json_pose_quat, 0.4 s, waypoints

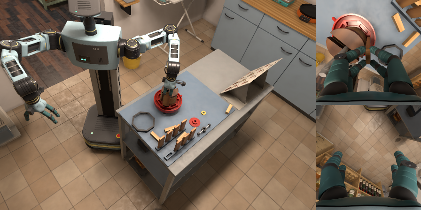R 554 -133 341, 0 0 -100, 0 100 0, 112, tips 19 -66 131, 19 66 131, -19 66 131, -19 -66 131. L 211 483 210, 0 0 -100, 98 -20 0, 6, tips 19 10 131, 19 -13 131, -19 -11 131, -19 11 130. Base. Camera 1123 371 1285, -60 4 -80, -6 99 9
{"right": {"position": [0.554, -0.133, 0.341], "rotation": [0.000, -0.001, -1.000, 0.001], "gripper": 0.112, "thumb": [0.019, -0.066, 0.131], "index": [0.019, 0.066, 0.131], "middle": [-0.019, 0.066, 0.131], "ring": [-0.019, -0.066, 0.131]}, "left": {"position": [0.211, 0.483, 0.210], "rotation": [0.001, -0.775, -0.632, 0.001], "gripper": 0.006, "thumb": [0.019, 0.010, 0.131], "index": [0.019, -0.013, 0.131], "middle": [-0.019, -0.011, 0.131], "ring": [-0.019, 0.011, 0.130]}, "base": [0.000, 0.000, 0.000]}

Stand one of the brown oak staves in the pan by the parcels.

{"left": {"position": [0.213, 0.484, 0.201], "rotation": [0.004, -0.779, -0.626, 0.000], "gripper": 0.000, "thumb": [0.019, -0.005, 0.124], "index": [0.019, 0.010, 0.119], "middle": [-0.019, 0.010, 0.119], "ring": [-0.019, -0.010, 0.119]}, "base": [0.001, 0.000, 0.000]}
